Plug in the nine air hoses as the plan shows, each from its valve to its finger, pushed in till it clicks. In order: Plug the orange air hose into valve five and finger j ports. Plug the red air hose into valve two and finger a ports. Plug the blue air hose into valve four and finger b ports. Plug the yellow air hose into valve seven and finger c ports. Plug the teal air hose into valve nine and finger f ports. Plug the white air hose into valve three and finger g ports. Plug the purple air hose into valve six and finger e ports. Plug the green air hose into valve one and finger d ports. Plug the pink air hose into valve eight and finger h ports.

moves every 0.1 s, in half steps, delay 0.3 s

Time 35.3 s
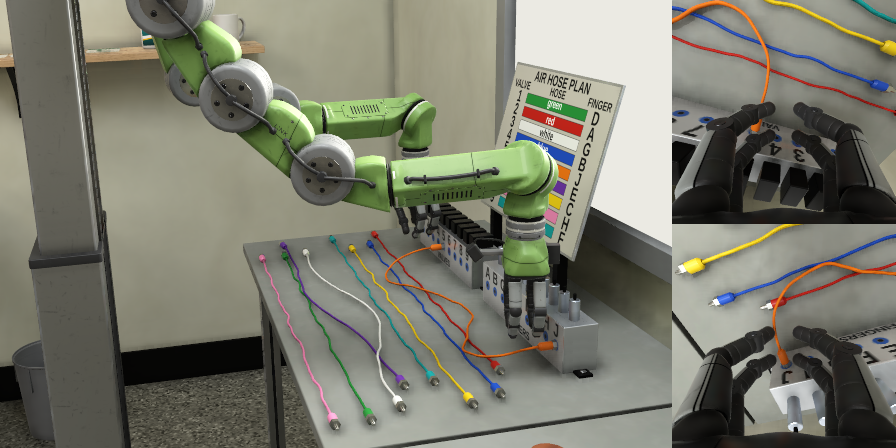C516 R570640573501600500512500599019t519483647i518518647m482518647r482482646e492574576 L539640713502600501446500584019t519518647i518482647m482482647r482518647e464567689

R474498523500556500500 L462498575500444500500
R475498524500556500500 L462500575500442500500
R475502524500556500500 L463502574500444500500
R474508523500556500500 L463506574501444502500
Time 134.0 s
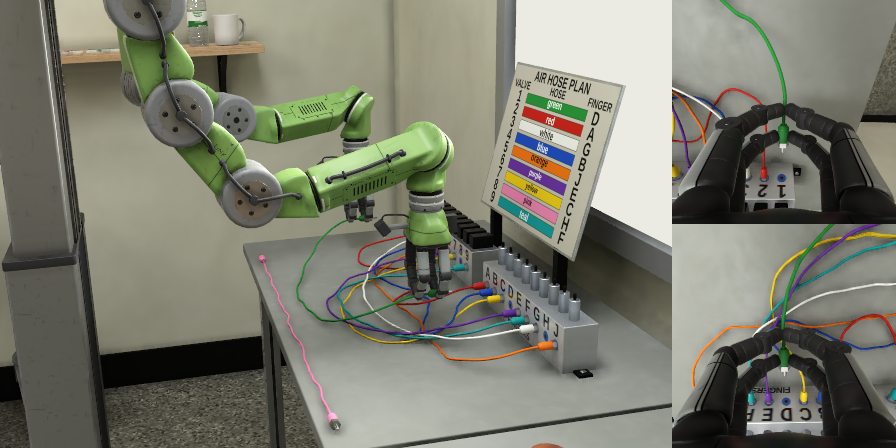C516 R535637608500600500478500598000t518493644i518504643m482511645r482489645e462585585 L507637732500600500478500597000t518507644i518494644m482488645r482511645e441571692

B526500500
B521500500
hold
hold
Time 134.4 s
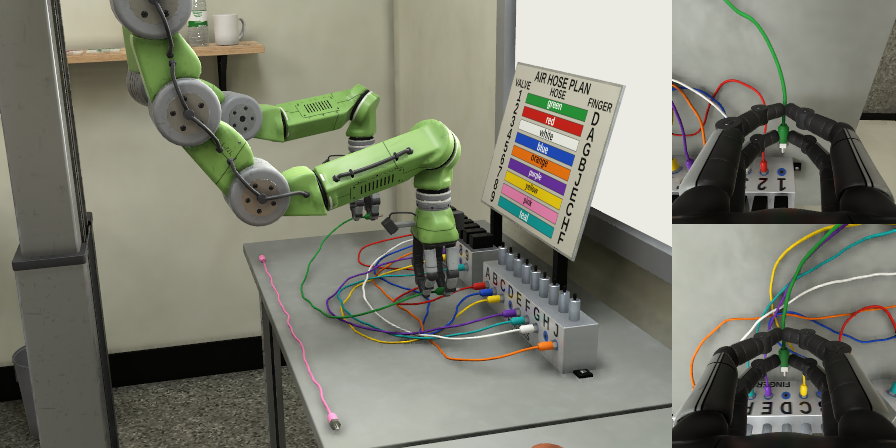C516 R540637609501600500478500598000t518493644i518504643m482511645r482489645e467585586 L512637733500600500478500597000t518507644i518494644m482488645r482511645e446571693

hold
hold
hold
hold
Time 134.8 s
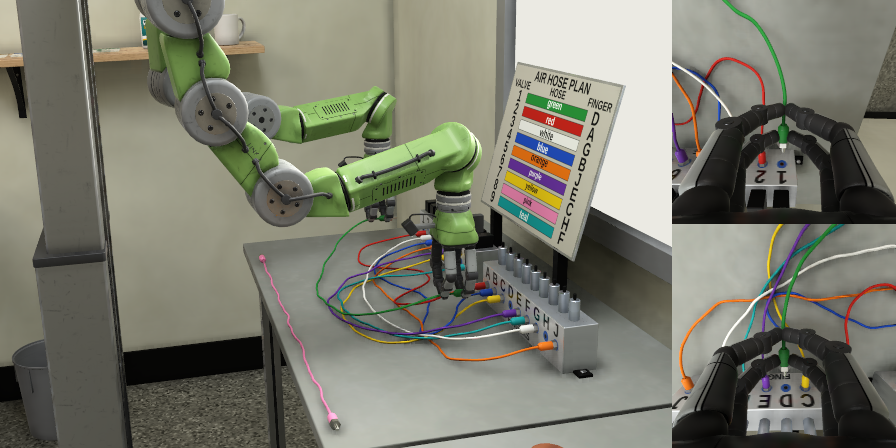C516 R546638610500600500478500598000t518493644i518504643m482511645r482489645e471585587 L518638734499600500478500598000t518507644i518494644m482488645r482511645e450571694

hold
hold
hold
hold
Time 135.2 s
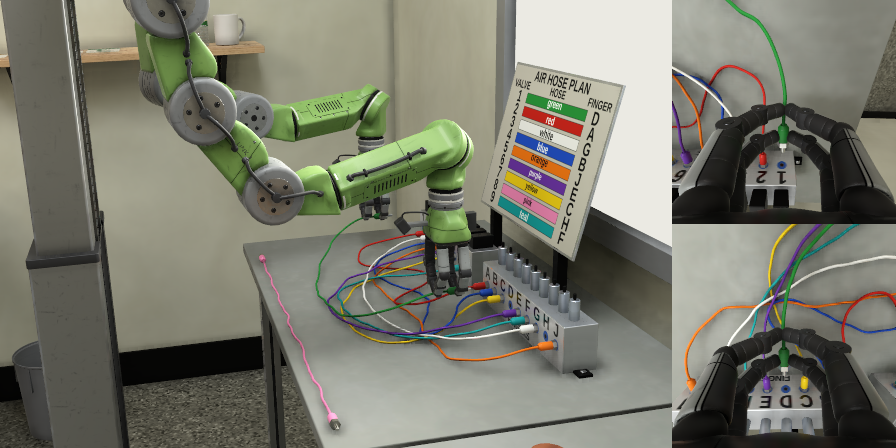C516 R545637610500600500478500598000t518493644i518504643m482511645r482489645e471585587 L516637734500600500478500597000t518507644i518494644m482488645r482511645e451571694

hold
hold
R508500502 L510500500
R519502504 L518502502
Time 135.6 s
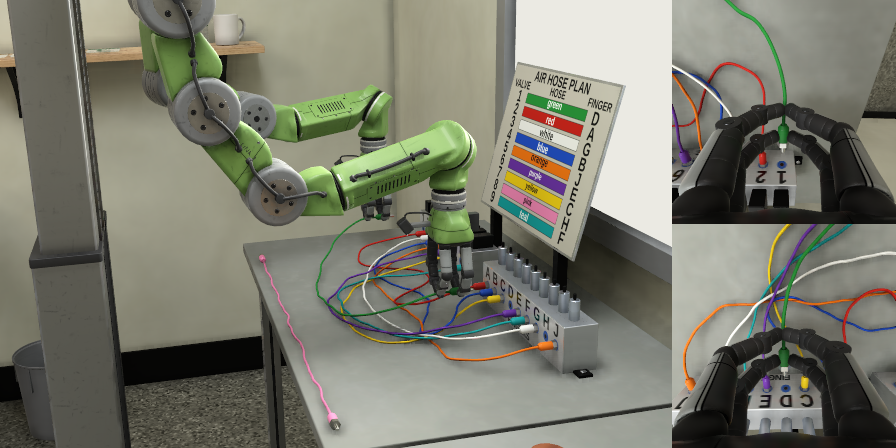C516 R545637610500600500478500598000t518493644i518504643m482511645r482489645e471585587 L516637734500600500478500597000t518507644i518494644m482488645r482511645e450571694

R533508506 L532506505
R542514508 L542514508
R546524510 L547524509
R543532509 L542530508501500497500
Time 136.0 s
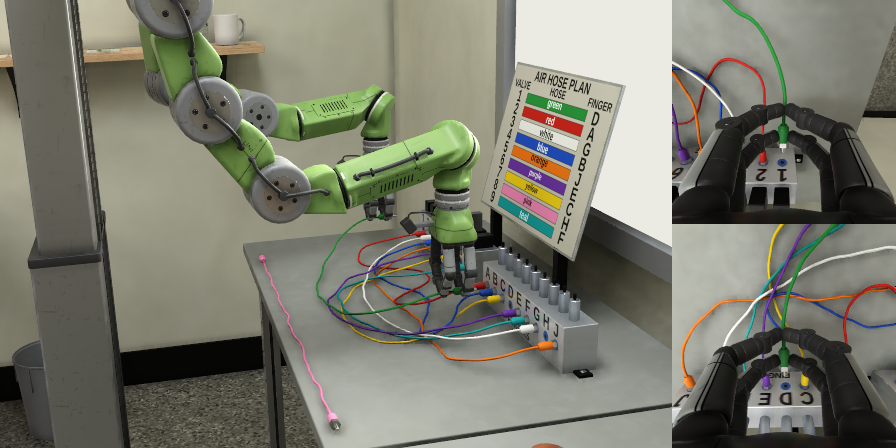C516 R547638611500600500478500598000t518493644i518504643m482511645r482489645e473584588 L519638735500600500478500598000t518507644i518494644m482488645r482511645e452571695

R532530507 L531530506
R519524504 L518524502
R507514500 L509512499
R502504499 L502504499
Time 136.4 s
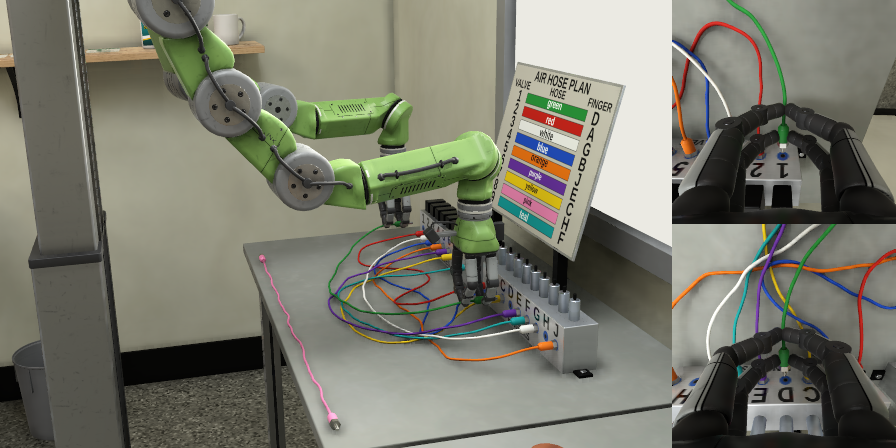C516 R557644613499600500478500598000t518493644i518504643m482511645r482489645e482580590 L529644737500600500478500598000t518507644i518494644m482488645r482511645e461568699

R499500498 L500500500
hold
hold
hold
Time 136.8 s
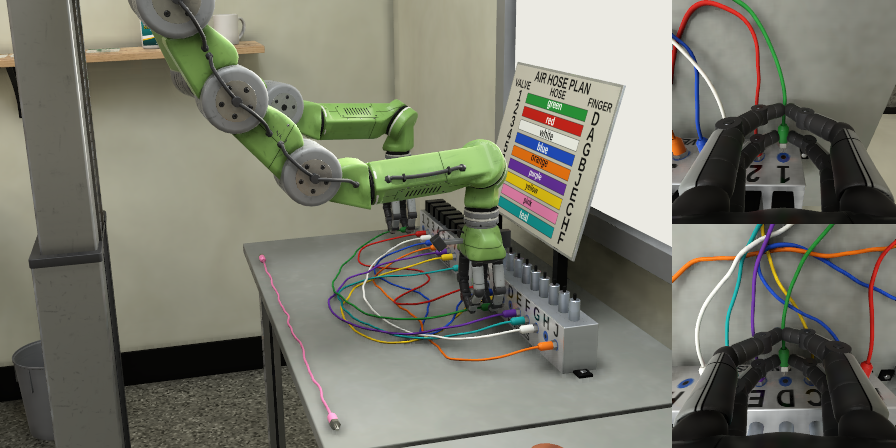C516 R559647613500600500478500598000t518493644i518504643m482511645r482489645e485578591 L531647737500600500478500598000t518507644i518494644m482488645r482511645e464567700

hold
hold
R499498498
R502498499 L499498498
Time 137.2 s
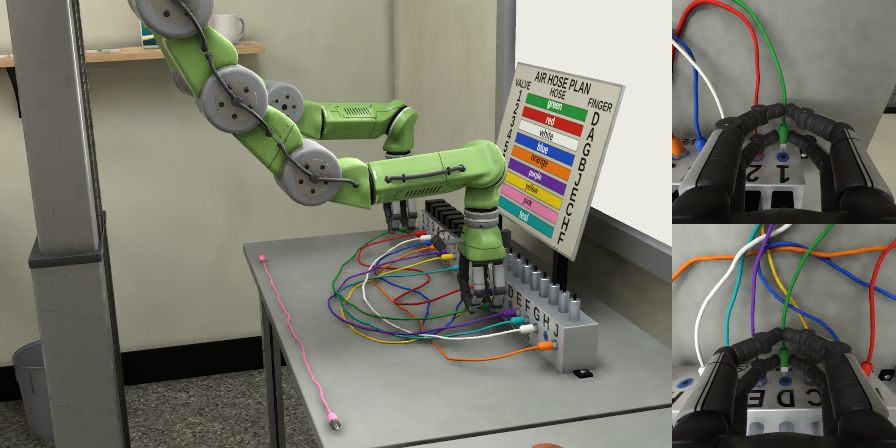C516 R559647613500600500478500598000t518493644i518504643m482511645r482489645e485578591 L531647737500600500478500598000t518507644i518494644m482488645r482511645e465567700

R503500501 L503500501
R506500501 L506500501
R507500503 L506498501
R508498502 L507498500
R508498502 L507498500
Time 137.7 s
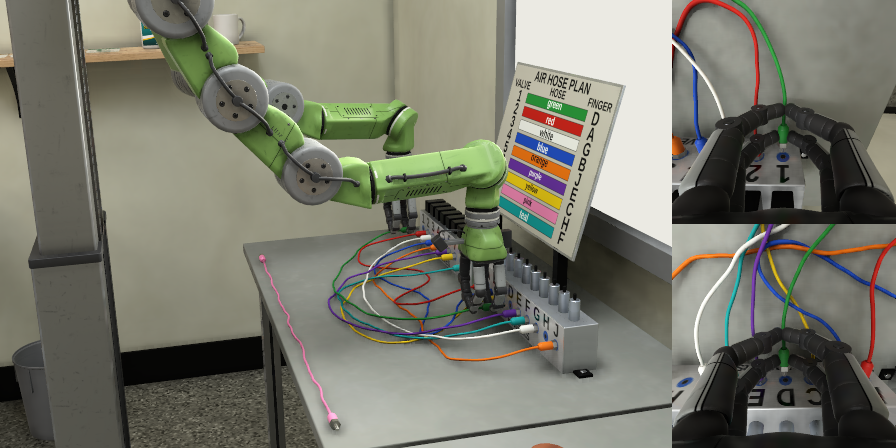C516 R560647613500600500478500598000t518493644i518504643m482511645r482489645e486578591 L532647737501600500478500598000t518507644i518494644m482488645r482511645e465566700

R507498500 L507496500
R508496502 L506496501
R507498500 L507498500
R510496500 L508498502
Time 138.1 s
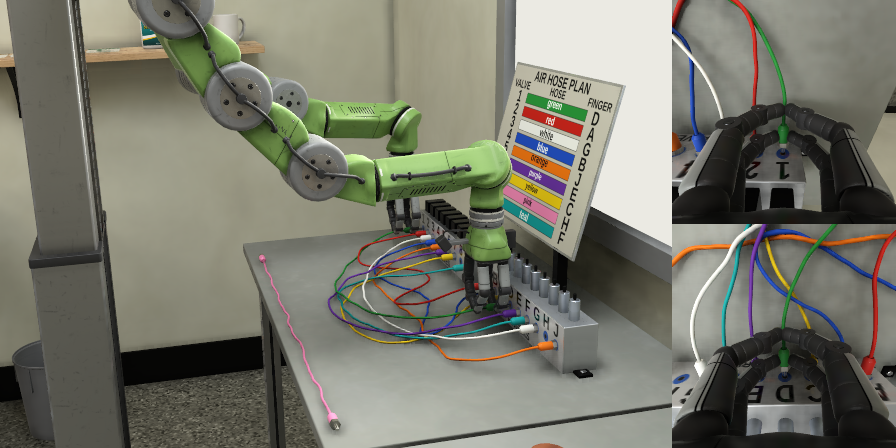C516 R562647614500600500478500598000t518493644i518504643m482511645r482489645e488576592 L534647738500600500478500597000t518507644i518494644m482488645r482511645e467565701

R513496501 L511496502
R516496501 L514494503
R518496502 L516494501
R518496502 L518494502
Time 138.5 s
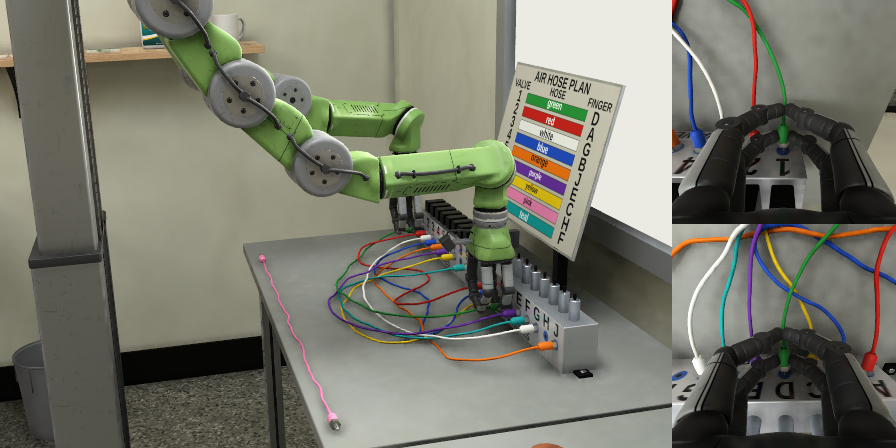C516 R563647614500600500478500598000t518493644i518504643m482511645r482488645e490575592 L535647738500600500478500597000t518507644i518494644m482488645r482511645e469563702

R519494504 L519494504
R522492504 L522492504
R528492505 L525492505
R529494504 L526492506
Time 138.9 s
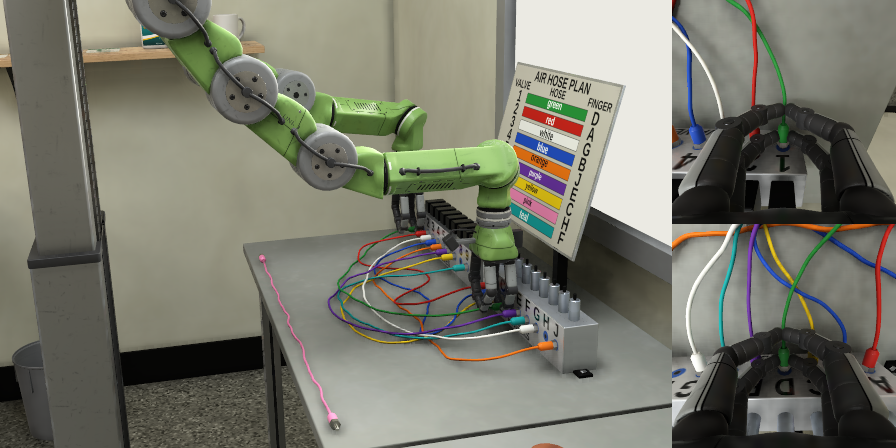C516 R565647615499600500478500598000t518493644i518504643m482511645r482488645e493573593 L536647738500600500478500597000t518507644i518494644m482488645r482511645e472561703

Rr500530483
hold
R516494501 L514492503
R513494501 L510494500
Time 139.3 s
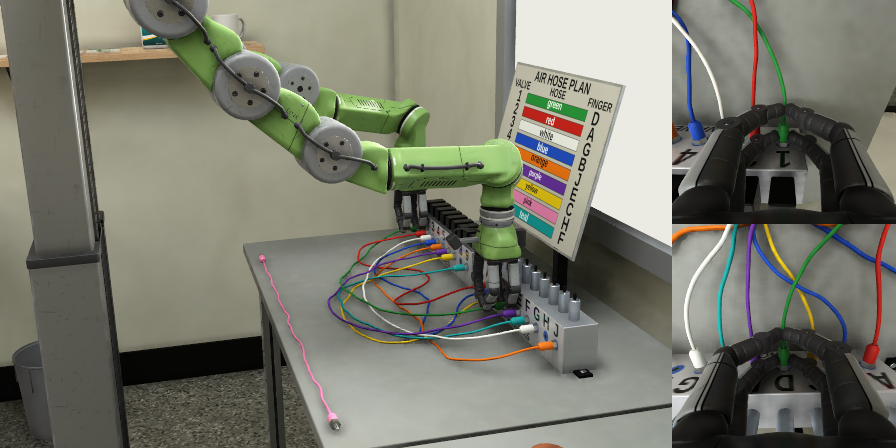C516 R566647615498600500478500598000t518493644i518504643m482511645r482488645e495570594 L538647739499600499477500597000t518507644i518494644m482488645r482511645e475559705

R507494500 L506494501
R504494499 L503494501
hold
hold
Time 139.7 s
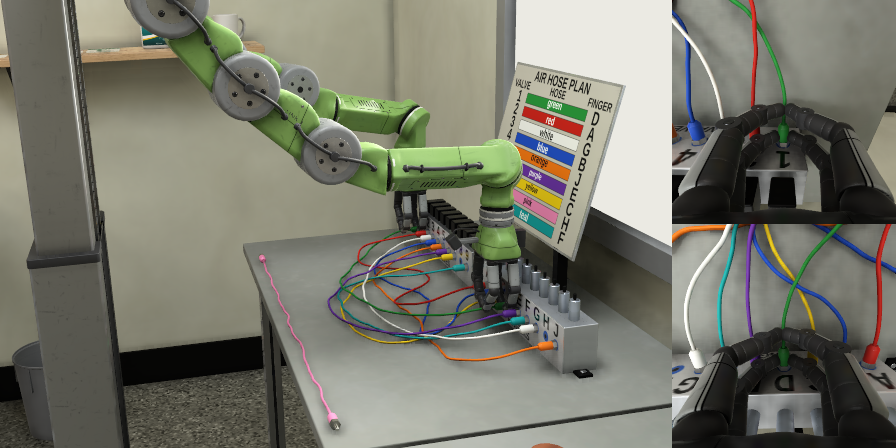C516 R566647615499600500478500598000t518493644i518504643m482511645r482488645e494571593 L537647739500600500478500597000t518507644i518494644m482488645r482511645e474559704

R504494499 L502494499
R502494499t500513494i500483491m500475487r500526487 L499494498t500487493i500519489m500525487r500475487
Rt500502499i500496498m500489495r500512495 L499492498t500498498i500506497m500511495r500489495
R499492498t500492502i500510503m500503500r500498500 L497490499t500508502i500492502m500498501r500503501
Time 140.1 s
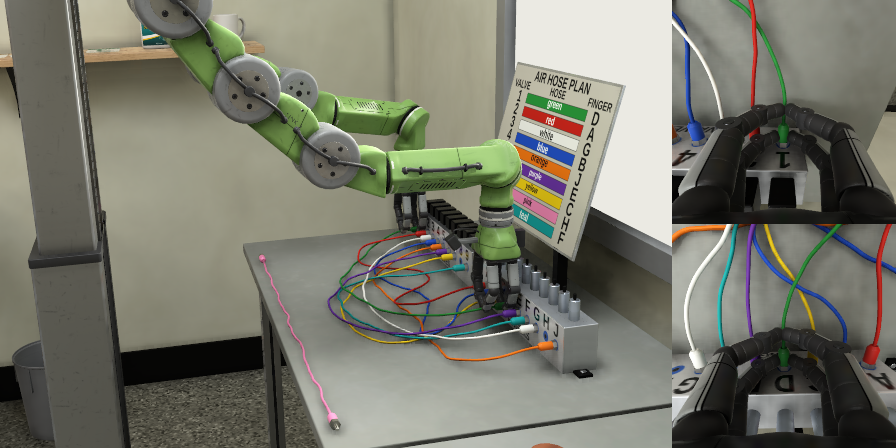C516 R566647615499600500478500598000t518493644i518504643m482511645r482488645e493572593 L537647739500600500478500597000t518507644i518494644m482488645r482511645e473561704

R498486497t500491502i500513503m500507501r500494501 L496486498t500510502i500489503m500494501r500506501
R496478498t500490502i500515504m500507501r500494501 L493478497t500511503i500487503m500494501r500507501
R488472493500502500500t500495501i500508502m500505501 L487472495500498500500t500505502i500492502m500495501
R482468491500506500500m500502500r500498500 L479468495500494500500t500501501i500497501m500498501r500502501
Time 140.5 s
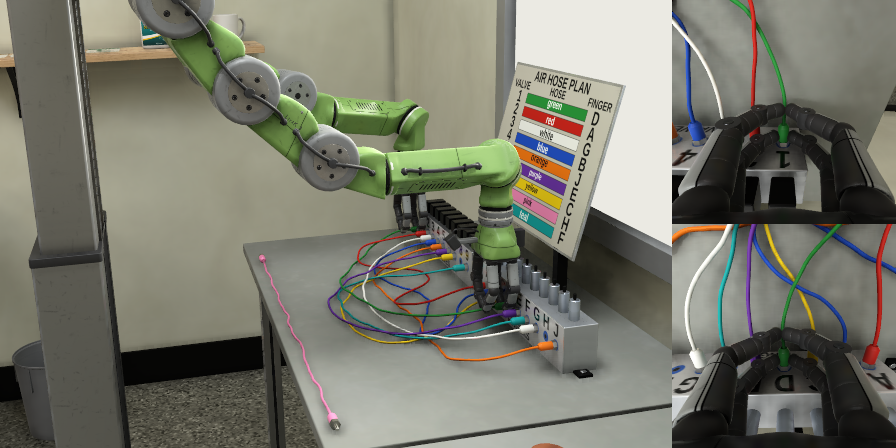C516 R566647615500600500478500598000t518491645i518506643m482512646r482487646e492573593 L537647739500600500478500597000t518509644i518493644m482487645r482512646e471562703

R473474478500516500500i500499500 L470474491500484500500t500499500
R465486463500528500500 L459484487498472501500i500501500r500499500
R458494446500538500500 L448494485498462501500
R452498433500544500500 L442498482500458500500
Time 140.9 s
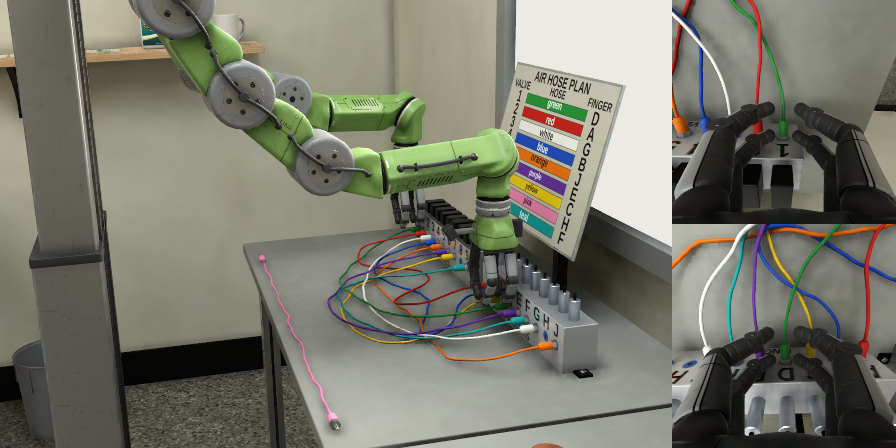C516 R564641614500600500480500598021t518482647i518518647m482518647r482482647e489575592 L535641738501600500476500597021t518518647i518482647m482482647r482518647e468564701

R447500422501546502500 L435500479501456502500
R445500419499544503500 L431500477499456503500
R443500417498544501500 L429500478498454501500
R443502417498546501500 L429500478498454501500
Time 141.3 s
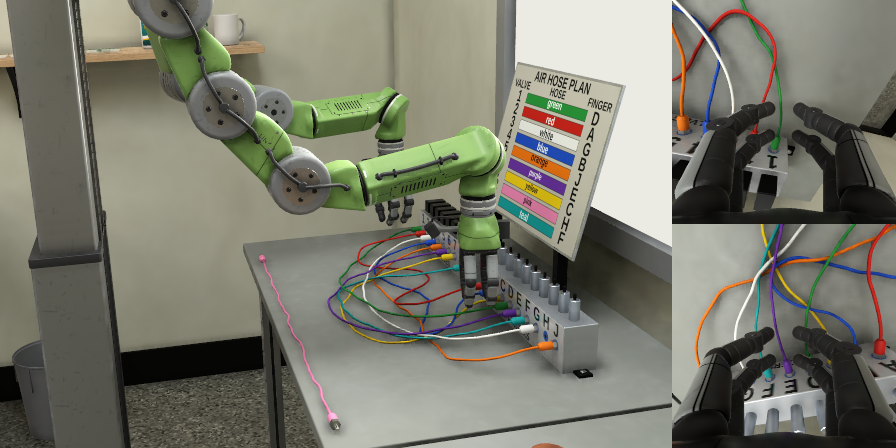C516 R556639604501600500505500600019t518482647i518517647m482518646r482482646e480582586 L525639736501600500452500588019t518517647i518482647m482482647r482518647e458570697

R443500417498546501500 L429502481498456501500
R443500417499544503500 L430502480499456503500
R443502417499544503500 L430500480499456503500
R445502416498544501500 L429500478498456501500e444508468
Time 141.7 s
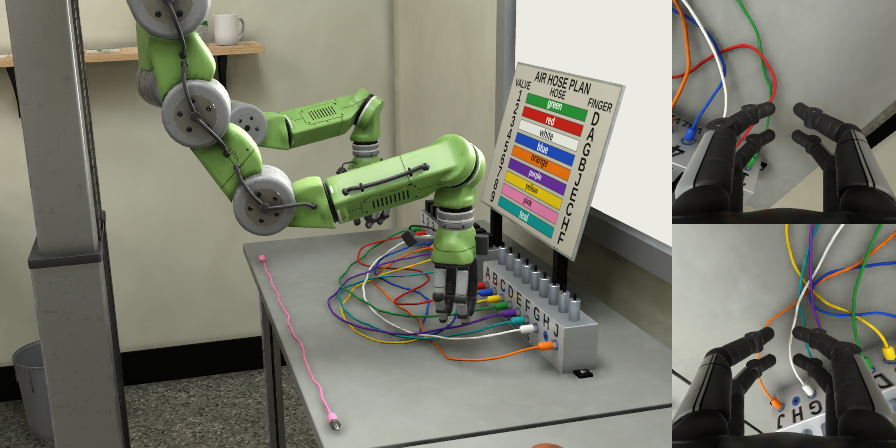C516 R544639587501600500538499593019t518482647i518517647m482518646r482482646e467587580 L511639731501600500426501567019t518517647i518482647m482482647r482518647e444576690

R443504417498546501500 L430504480500456500500e444508468
R443506417500546500500 L430508480501456502500e446508467
R443512417498544501500 L430512480499456503500e447510466
R445514419498544501500 L430514480498456501500e449506465
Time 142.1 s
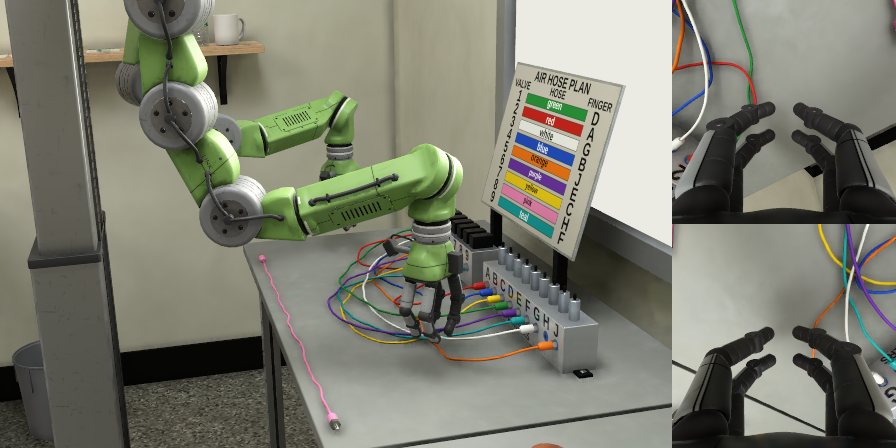C516 R533640569500600500565500576019t518482647i518517647m482518646r482482646e456590576 L496639727501600500408501540019t518517647i518482647m482482647r482518647e432579684

R449518426498544501500 L436518481498456501500
R455518434498544501500 L445518484500456500500
R466516450498538501500 L458516488500462500500
R477514467498530501500 L470514491500472500500
